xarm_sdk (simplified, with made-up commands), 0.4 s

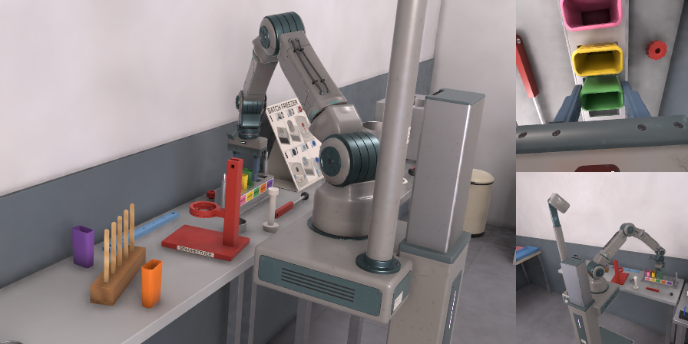R 512 -339 86, 0 -1 -100, 100 5 0, 51. Base. Camera -437 1356 701, 45 -84 -30, -87 -49 7
arm.set_servo_cartesian([512.4, -338.7, 86.5, 179.8, 0.6, 92.9])
arm.set_gripper_position(397)
base.move(0.0, 0.0, 0.0)

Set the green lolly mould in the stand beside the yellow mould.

arm.set_servo_cartesian([512.5, -338.8, 83.4, 179.8, 0.6, 92.9])
arm.set_gripper_position(367)
